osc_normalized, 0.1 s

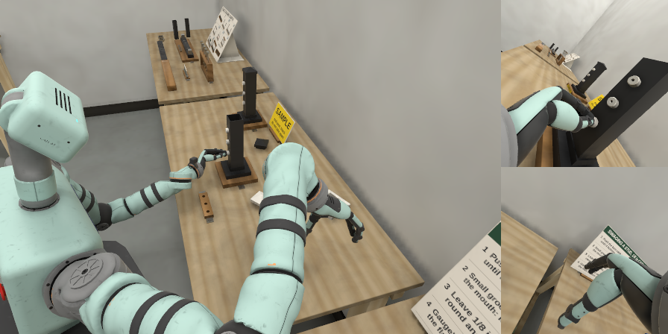R 490 -385 334, 1 0 -100, 77 -64 0, 81, tips 13 -10 103, 18 89 104, 3 90 105. L 656 234 110, 93 -38 0, -38 -93 0, 0, tips 13 -37 104, 17 -43 105, 4 -39 104. Base. Camera 85 -630 850, 50 61 -61, 78 -63 1

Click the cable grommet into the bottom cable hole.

[0.000, 0.000, 0.000, 0.000, 0.000, 0.000, -1.00, 0.000, 0.000, 0.000, 0.000, 0.000, 0.000, 0.000, 0.000, 0.000, 0.016, -0.006, -0.001, 0.000, 0.000, 0.000, 1.00, 0.007, -0.029, -0.028, -0.002, 0.022, -0.017, 0.001, 0.011, -0.006, 0.000, 0.000, 0.000]
